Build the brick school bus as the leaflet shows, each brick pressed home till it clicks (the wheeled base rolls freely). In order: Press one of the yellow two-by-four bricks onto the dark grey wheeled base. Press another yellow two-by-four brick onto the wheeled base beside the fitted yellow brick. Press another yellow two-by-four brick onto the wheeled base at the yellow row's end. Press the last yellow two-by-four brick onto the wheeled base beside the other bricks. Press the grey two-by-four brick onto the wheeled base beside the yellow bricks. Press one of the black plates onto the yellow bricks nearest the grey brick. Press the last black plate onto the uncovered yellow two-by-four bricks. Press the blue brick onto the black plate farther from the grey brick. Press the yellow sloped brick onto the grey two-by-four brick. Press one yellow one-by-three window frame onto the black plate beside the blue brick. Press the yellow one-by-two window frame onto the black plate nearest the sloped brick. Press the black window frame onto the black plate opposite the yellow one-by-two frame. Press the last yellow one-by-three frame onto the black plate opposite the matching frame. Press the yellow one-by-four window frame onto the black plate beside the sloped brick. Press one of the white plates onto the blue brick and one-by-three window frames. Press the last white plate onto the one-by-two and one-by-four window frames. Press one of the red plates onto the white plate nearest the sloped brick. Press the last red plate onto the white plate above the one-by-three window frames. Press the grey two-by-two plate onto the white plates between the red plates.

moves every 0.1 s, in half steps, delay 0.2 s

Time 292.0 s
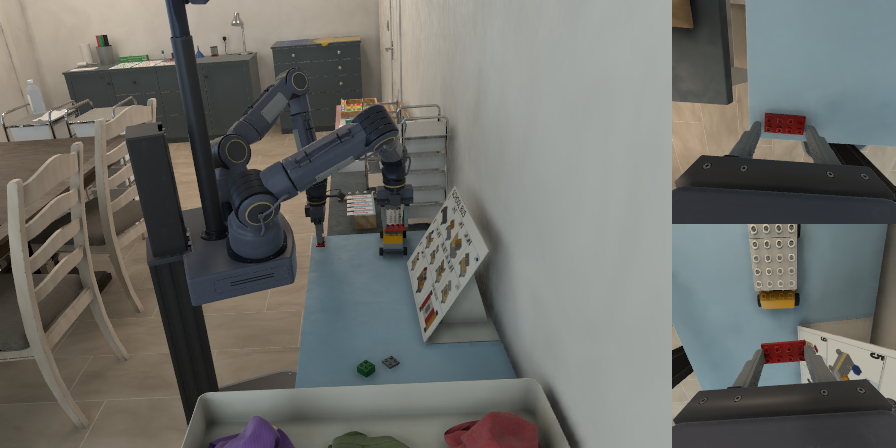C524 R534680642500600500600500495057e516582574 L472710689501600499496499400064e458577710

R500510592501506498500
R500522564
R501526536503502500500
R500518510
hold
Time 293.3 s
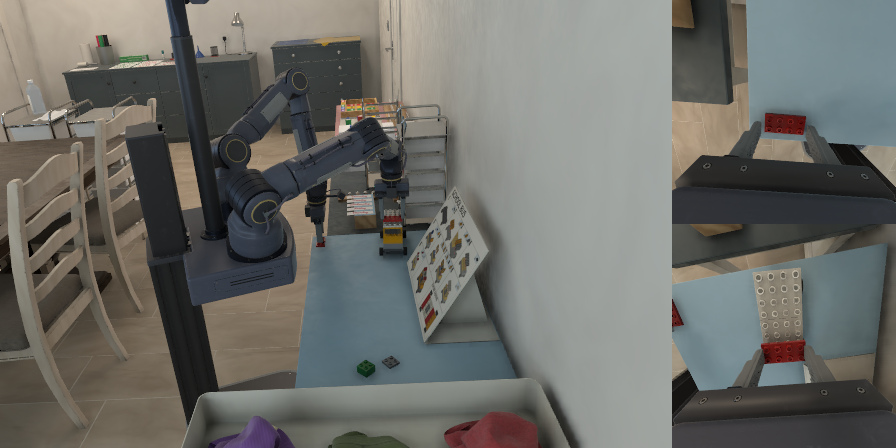C524 R535684666500600501599500490057e513595596 L472710689500600499497500400064e458577710

hold
hold
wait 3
R498502499 L498510499
R498506499498502499500 L497520498502500501500
R498508499 L497520498
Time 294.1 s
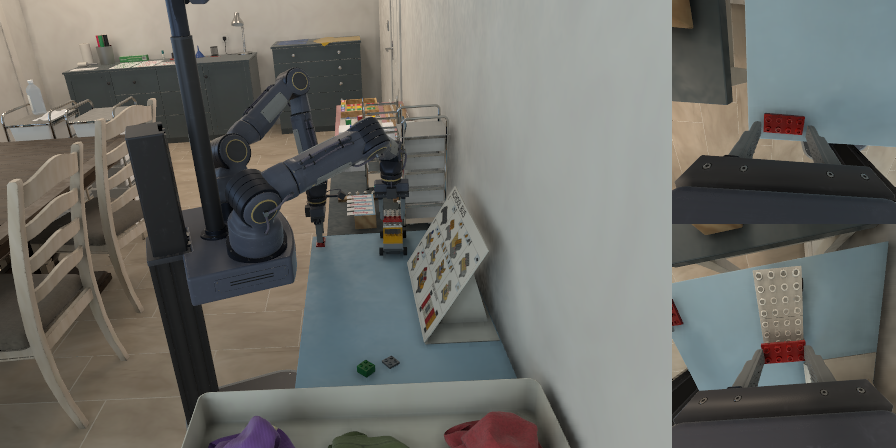C524 R534685665500600501599500490057e513595596 L472710689500600499497500400064e458577710

R498506499 L500512497500500500482
R501504498
R501504498
R498502499
R494502498
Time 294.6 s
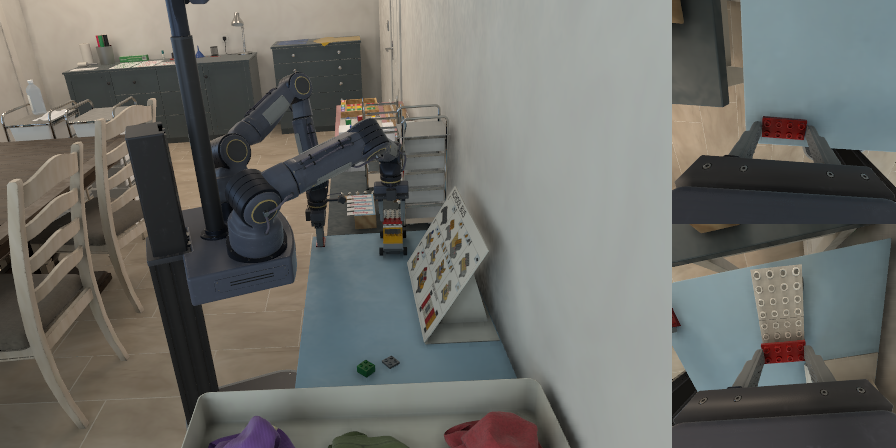C524 R534687665501600500599499489057e513596597 L472713689500600500497500400064e460581711

R497504498
R497510498
R498514499
R498518496
R498522496
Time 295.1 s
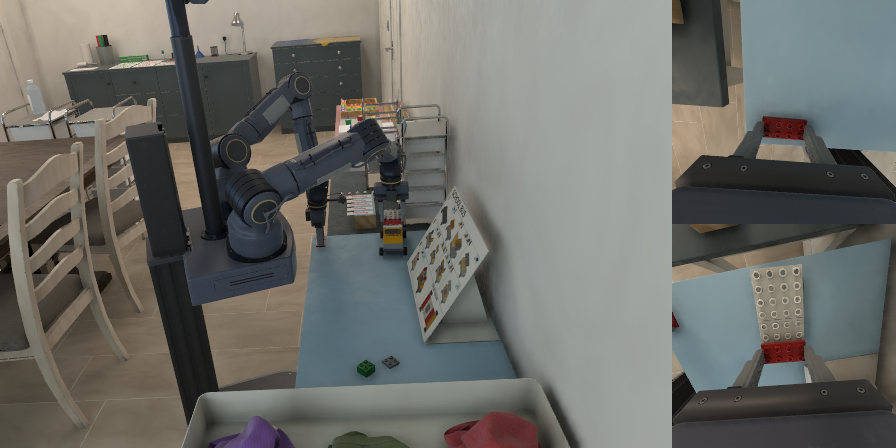C524 R535687666501600500599499489057e513596597 L472713689500600500497500400057e460581711

R498528493
R498528493
R498528493
R498530493
R498532493
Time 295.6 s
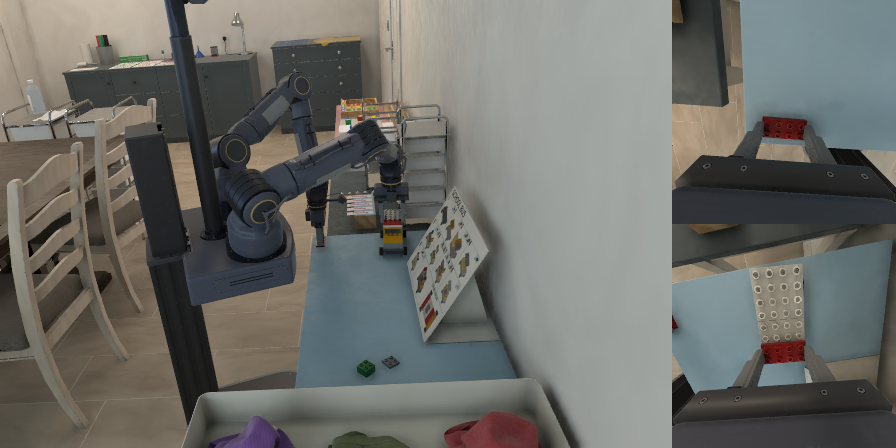C524 R535688666501600501599499489057e513597597 L472713688500600500497500400057e460581711

hold
hold
hold
R496516492
R496502492497500500510
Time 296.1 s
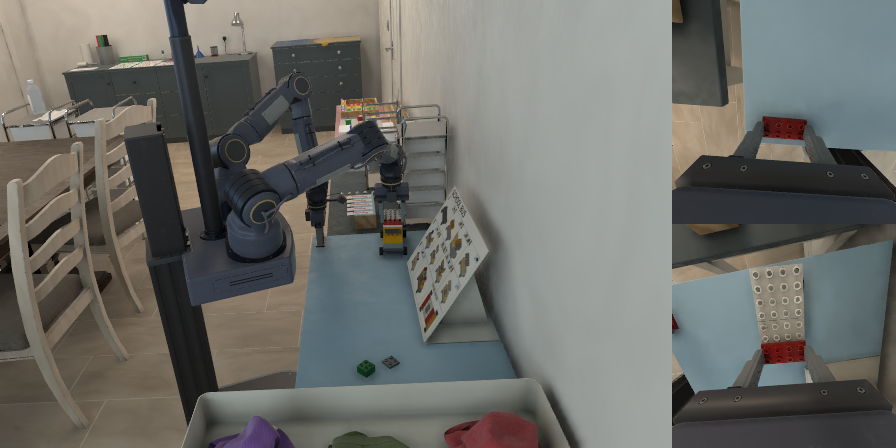C524 R535688666500600501599500489057e513597598 L472713688500600500497500400057e460581711

R498498493499500502507
R498498496500500500500
hold
hold
hold
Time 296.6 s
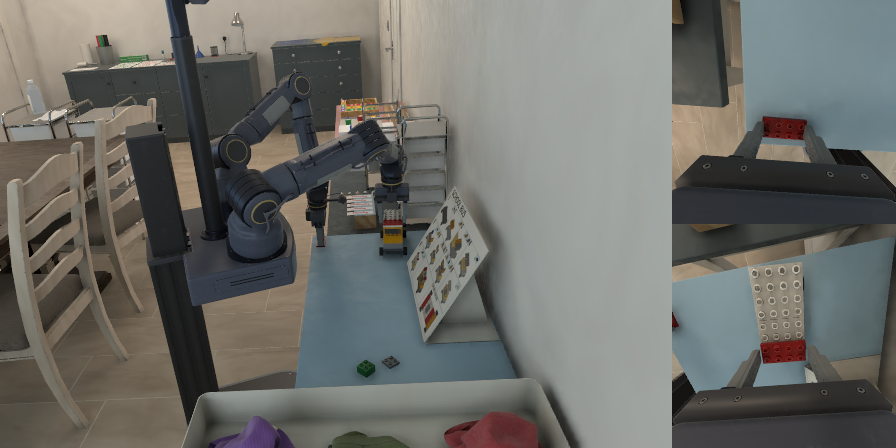C524 R535688665500600500599500489064e513597597 L472713689500600500496500400057e460581711

hold
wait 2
R498484496 L501482498500498500500
R497468490500500500471 L507462498500494500500
R495460466500506500500 L526446499503482500500
R492470437500510500500 L543444499503470500500
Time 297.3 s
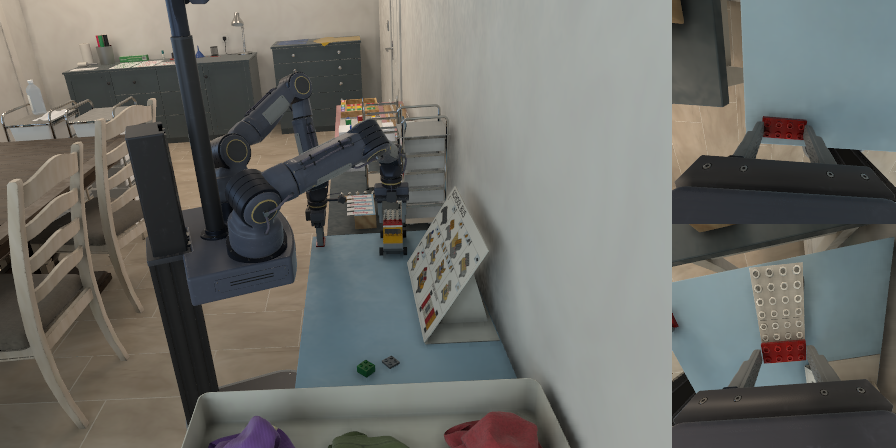C524 R534687665500600500599500489064e513596597 L472712689500600500497500400057e460580710

R491484407500516500500e518456421 L557450497500462500500
R487498392500518500500 L560458496498460499500
R486508383499520502500 L560462499498458499500
R484510382499520502500 L560464499500458500500
R485512385500520500500 L557468500500460500500
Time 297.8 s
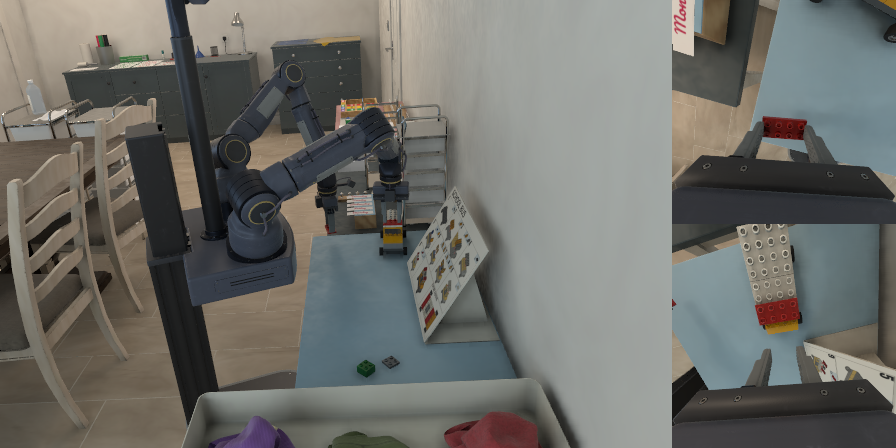C524 R533682649501600500598499479035e515585582 L483700689500600500522500402057e455570708

R485514385500520500500 L558470498500460500500
R485516385500520500500e494474424 L560470499500460500500
R486516386499520502500 L560470499500460500500
R486516383499520502500 L562472500501458498500
R486516383500520500500 L562472500501458498500
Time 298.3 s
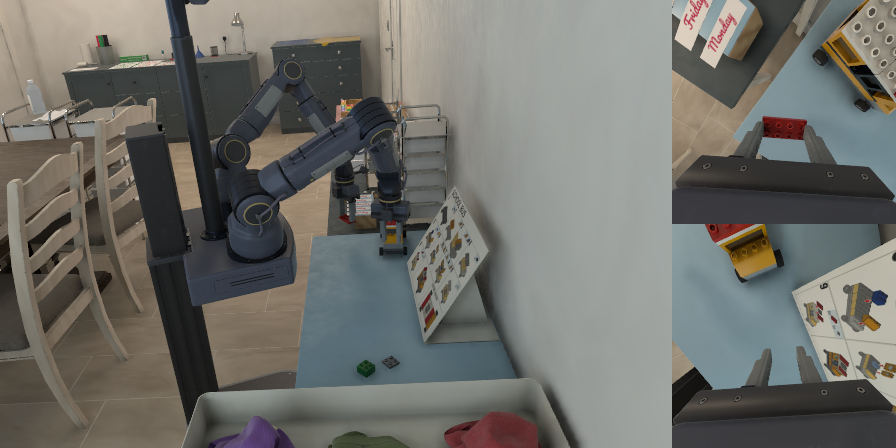C524 R529685620501600500593500462035e514575562 L498692689500600500556500417057e456569705

R485518385500520500500 L560474499501460498500
R485518388500520500500 L559476501500460500500
R485518388500518500500e480490436 L562478500500460500500
R485518385500518500500e478494435 L562478500500460500500
R485518385499520502500e477494436 L562480500501460498500
